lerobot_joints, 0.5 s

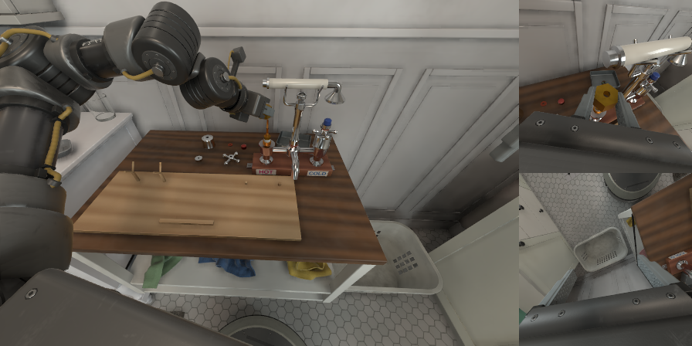R joints -27 146 44 97 -83 48 134, 473 -360 271, 0 0 -100, 0 100 0, 110. L joints 112 38 -84 122 -71 -27 -29, 602 145 230, 78 -31 -54, -37 -93 0, 36. Torso joints 579. Base. Head 16 44. Camera 130 23 459, 69 20 -70, 28 -96 0
{"right_j1.pos": -26.8, "right_j2.pos": 146.4, "right_j3.pos": 43.5, "right_j4.pos": 96.7, "right_j5.pos": -83.3, "right_j6.pos": 47.6, "right_j7.pos": 134.5, "right_grip.pos": 100, "left_j1.pos": 111.8, "left_j2.pos": 37.9, "left_j3.pos": -84.3, "left_j4.pos": 121.9, "left_j5.pos": -70.5, "left_j6.pos": -26.7, "left_j7.pos": -28.9, "left_grip.pos": 32, "t1.pos": 579.1, "forward.pos": 0.0, "left.pos": 0.0, "turn_left.pos": 0.0, "pan.pos": 16.0, "tilt.pos": 44.2}

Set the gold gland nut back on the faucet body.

{"right_j1.pos": -26.8, "right_j2.pos": 146.5, "right_j3.pos": 43.5, "right_j4.pos": 96.7, "right_j5.pos": -83.3, "right_j6.pos": 47.7, "right_j7.pos": 134.5, "right_grip.pos": 100, "left_j1.pos": 121.5, "left_j2.pos": 22.0, "left_j3.pos": -102.2, "left_j4.pos": 117.8, "left_j5.pos": -79.4, "left_j6.pos": -31.7, "left_j7.pos": 3.5, "left_grip.pos": 18, "t1.pos": 579.0, "forward.pos": -0.1, "left.pos": 0.0, "turn_left.pos": 0.0, "pan.pos": 15.9, "tilt.pos": 44.2}
